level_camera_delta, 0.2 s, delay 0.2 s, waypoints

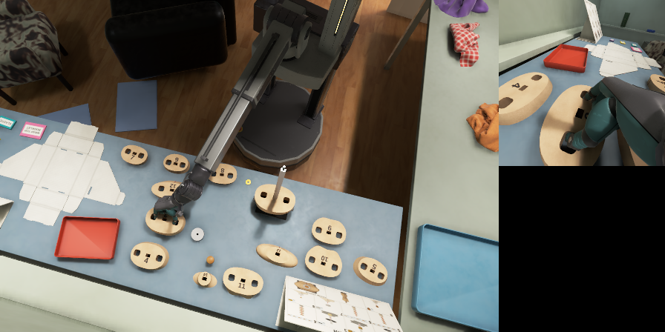R -360 1399 269, -13 87 -48, -97 -1 25, 38, tips 15 5 123, 16 84 123, 7 31 74, -8 29 68, -16 30 59. Base. Camera 2178, 0 94 34, 100 0 0

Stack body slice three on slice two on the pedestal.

R539421507500500500486t503537493i503467496m500500497r500500496l500501499 B500500500
